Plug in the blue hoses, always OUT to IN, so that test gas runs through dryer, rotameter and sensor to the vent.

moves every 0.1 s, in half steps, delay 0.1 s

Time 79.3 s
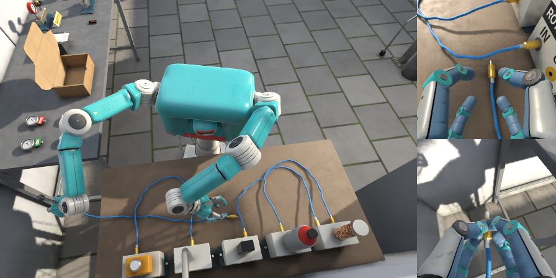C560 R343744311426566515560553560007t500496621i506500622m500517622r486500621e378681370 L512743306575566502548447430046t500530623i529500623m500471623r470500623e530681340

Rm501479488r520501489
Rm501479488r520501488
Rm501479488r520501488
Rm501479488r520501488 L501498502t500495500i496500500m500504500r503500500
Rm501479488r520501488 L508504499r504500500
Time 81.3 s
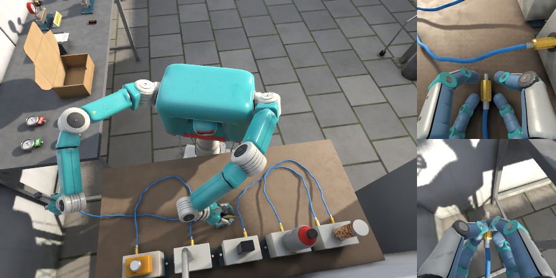C560 R341744312426565515559554560007t500496621i506500622m500517622r486500622e377681371 L521755302575566501547447430030t500521623i521500623m500478623r478500623e535686336

Rm502479488r520502488 L499498503t500496500i495500500m500504500r504500500
Rm502479488r520502488 L499500503t500496500i495500500m500504500r504500500
Rm502479488r520502488 L501502502t500496500i495500500m500504500r504500500
Rm502479488r520502488 Lt500496500i495500500m500499500r499500500
Rm502479488r520502488 L501500502t500495500i495500500m500499500r499500500
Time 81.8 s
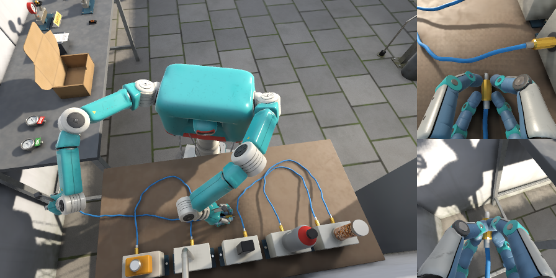C560 R341744312426565515559554560007t500496621i506500622m500517622r486500622e377681371 L521755303575566501547447430019t500515623i515500623m500483623r483500623e535686336

Rm502479488r520502488 L501502502t500495500i495500500
Rm502479488r520502488 Lt500495500i495500500
Rm502479488r520502488 Lt500495500i495500500
Rm502479488r520502488 Lt500495500i494500500
Rm502479488r520502488 Lt500495500i494500500
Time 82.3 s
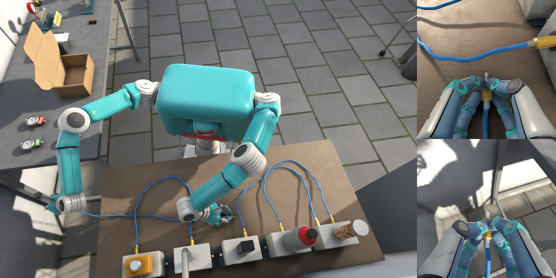C560 R341744312426565515559554560007t500496621i506500622m500517622r486500622e377681371 L521755303575566501547447430013t500508623i509500624m500481623r481500623e535686336

Rm502479488r520502488 Lt500497500i497500499m500501500r501500500
Rm502479488r520502488 Lt500497498i494500496m500505498r505500498
Rm502479488r520502488 Lt500491494i485500490m500513494r513500494
Rm502479488r520502488 Lt500486489i478500483m500521488r521500488
Rm502479488r520502488 Lt500487490i479500485m500520489r520500489
